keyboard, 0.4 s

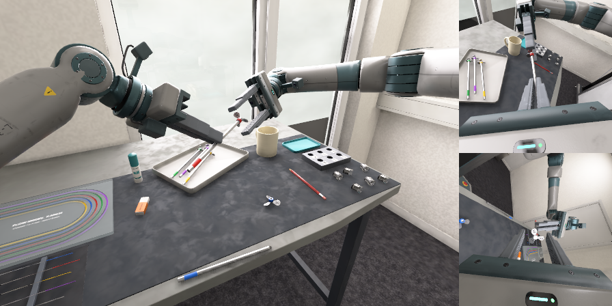R 23 190 547, -52 19 -83, -46 -88 8, 58. L -38 198 459, 67 58 46, 73 -40 -55, 7. Camera 409, -1 46 89, 100 3 0

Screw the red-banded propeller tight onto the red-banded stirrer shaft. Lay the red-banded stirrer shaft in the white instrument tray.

R> i25 q9 j39 L> x7
